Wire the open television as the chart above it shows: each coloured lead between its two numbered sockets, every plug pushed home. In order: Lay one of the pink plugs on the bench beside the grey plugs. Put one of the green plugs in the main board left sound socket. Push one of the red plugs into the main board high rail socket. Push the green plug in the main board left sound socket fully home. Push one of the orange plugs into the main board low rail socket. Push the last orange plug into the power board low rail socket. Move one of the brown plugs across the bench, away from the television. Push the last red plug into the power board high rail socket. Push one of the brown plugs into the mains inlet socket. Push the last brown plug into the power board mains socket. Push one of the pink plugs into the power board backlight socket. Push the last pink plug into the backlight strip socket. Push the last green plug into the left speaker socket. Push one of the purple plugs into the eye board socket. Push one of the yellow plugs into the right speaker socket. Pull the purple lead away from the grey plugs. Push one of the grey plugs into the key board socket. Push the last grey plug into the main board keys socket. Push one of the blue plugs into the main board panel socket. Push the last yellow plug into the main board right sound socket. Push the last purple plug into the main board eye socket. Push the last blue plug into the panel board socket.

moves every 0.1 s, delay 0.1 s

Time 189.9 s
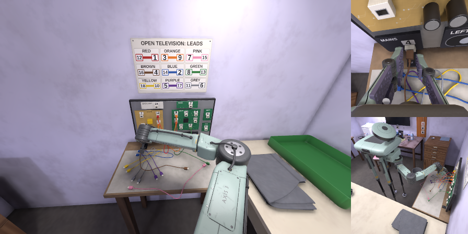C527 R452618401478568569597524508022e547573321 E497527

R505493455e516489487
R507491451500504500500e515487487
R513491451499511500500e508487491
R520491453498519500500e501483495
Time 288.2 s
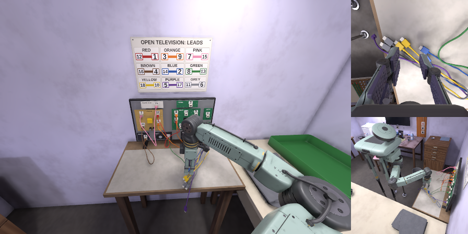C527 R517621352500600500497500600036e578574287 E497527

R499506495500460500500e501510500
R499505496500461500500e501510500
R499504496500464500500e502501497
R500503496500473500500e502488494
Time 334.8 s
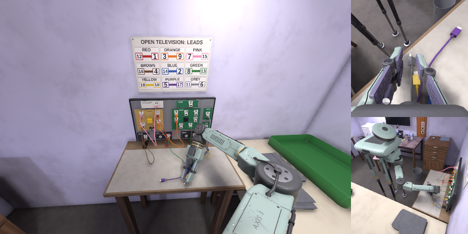C527 R514630346461565435423515562023e569578301 E497527

R498507499
R500503500499500501477
R500500500500500500500
hold
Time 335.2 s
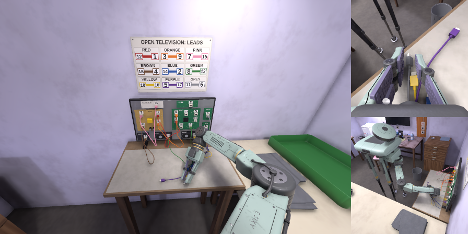C527 R514633346458561433423514562017e569582302 E497527

hold
hold
hold
R500499500
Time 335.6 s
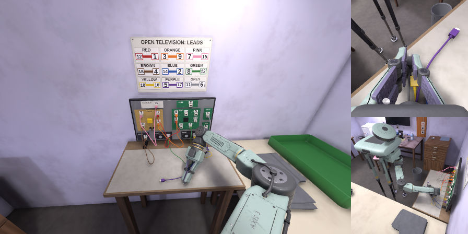C527 R514633346458561433423515562008e569581302 E497527

R501493501
R501485502
R501481502
R501482501e499488500
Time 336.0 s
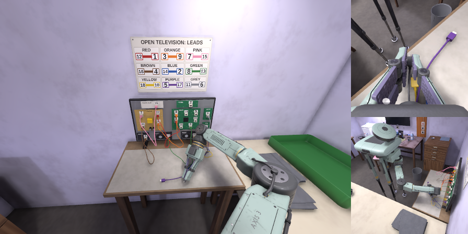C527 R514628346458562433423515562008e569580302 E497527

R501489501e499492500
hold
hold
hold
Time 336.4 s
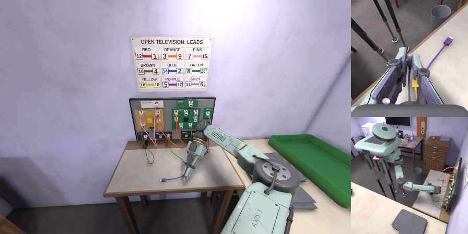C527 R514624347458562433423515562008e568577302 E497527

R500495500498505498500
R501489501496511496500
R505481503493520493500e508486488
R510477507489528491500e509479484
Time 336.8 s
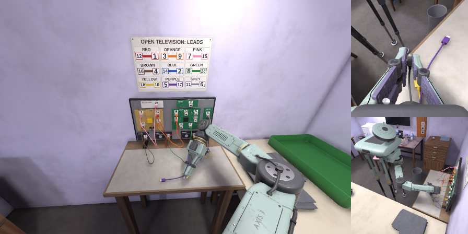C527 R515621347454561435430520569008e569576301 E497527

R517476511486533490500e510479481
R522478516484535490500
R525479518482536492500e511498483
R525479519482535494500e513512484
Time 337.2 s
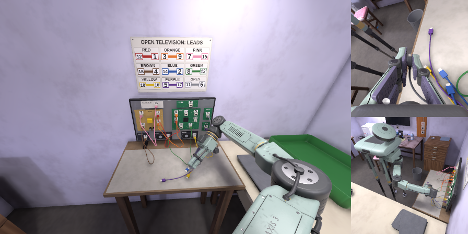C527 R522612352434557451474545586008e573568294 E497527

R522478520481535497500e514522484
R519477521480535500500e513528484
R518476521480535503500e513532482
R517475521481536505500
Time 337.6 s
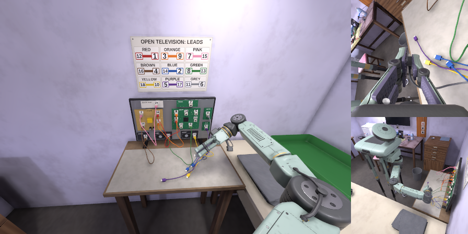C527 R531601361417549474518568571008e578575287 E497527

R516476522482536508500
R514479523484536511500
R509484527487537513500
R504489530491537515500
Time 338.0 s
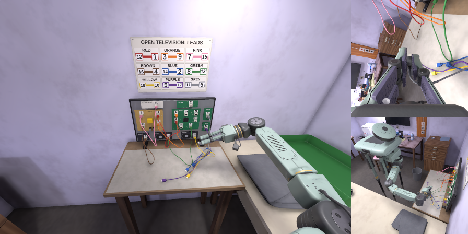C527 R538593371407535511537585537008e584581276 E497527

R500492532494537516500
R498495534495537516500e501568473
R499498536495536516500e492585486
R502499537497533519500e492556490
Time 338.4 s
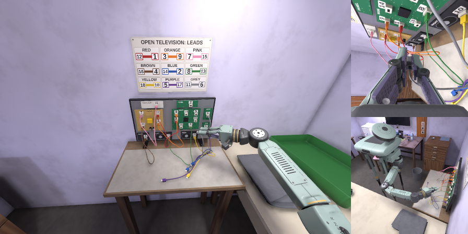C527 R538589385419519556528595509008e587593263 E497527

R502500533498523520500
R501503528498514520500
R499505523499507516500
R498504515500503511500
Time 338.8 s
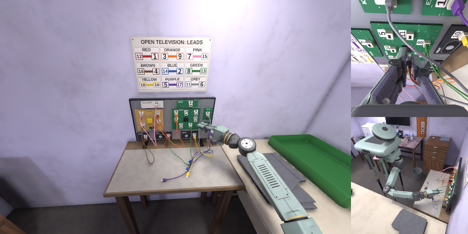C527 R539589398436501577502600500008e584611263 E497527

R499501507501501506500
hold
hold
hold
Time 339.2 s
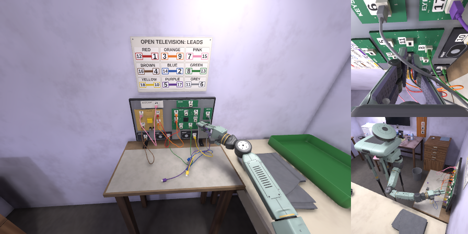C527 R539590401437496578494600501008e581616266 E497527

hold
hold
R498501504498501507500
R497501507496503514500
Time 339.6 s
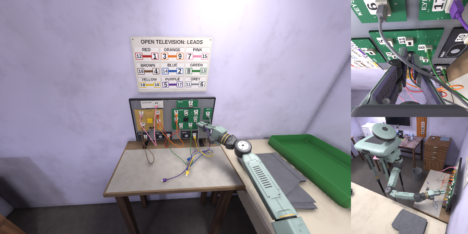C527 R539590401437496578493600500008e581616266 E497527

R497502510497503511500
R498501511
R500500510
R499500509
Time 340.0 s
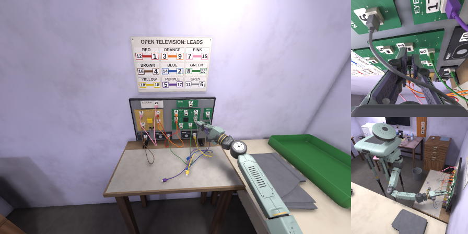C527 R538590405440491580481598497008e580619268 E497527

hold
hold
hold
hold
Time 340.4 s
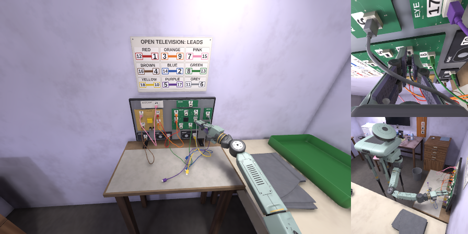C527 R538590407441491580481598497008e579619270 E497527

hold
hold
R501499502500500501500
R501499503501500501500
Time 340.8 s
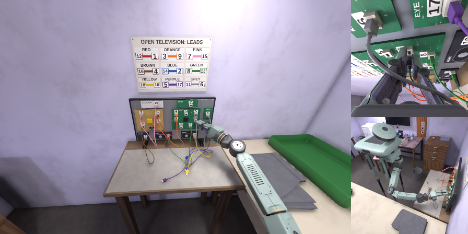C527 R538590407441491580481598497008e579619270 E497527

R500499504
R500500504
R500499504
R500499504e501496502
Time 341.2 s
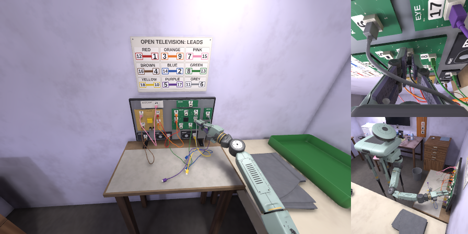C527 R538590408440490579481598498008e578619272 E497527

hold
hold
hold
hold
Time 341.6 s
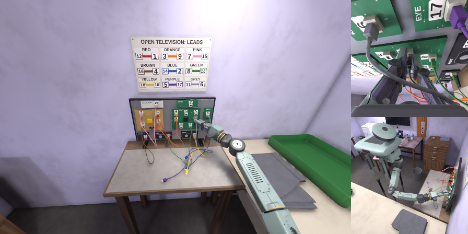C527 R538590408440490579481598498008e579618272 E497527

R500500503
R500500504
R499500506500502501500
R499500507499503501500
R499500507499504500500
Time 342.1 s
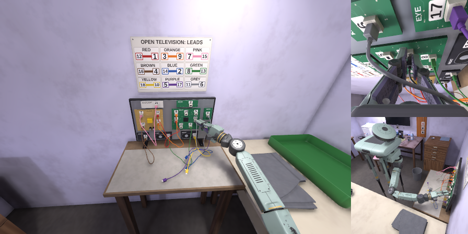C527 R538590409440489579480598498008e578619272 E497527

R498500508
R497500508
R496500508
R496500509
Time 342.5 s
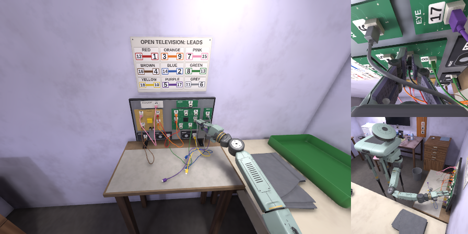C527 R538590409442490581481598498008e579618272 E497527

R496499509
R497499509
R497499510500502501500
hold
